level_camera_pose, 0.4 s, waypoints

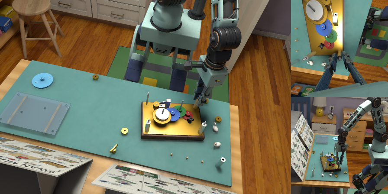R 265 674 532, 0 100 -1, -25 1 97, 22. Base. Camera 772, 7 79 61, 100 -9 0
R566669383500600499475501597022 B500500500

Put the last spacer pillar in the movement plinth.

R566662383
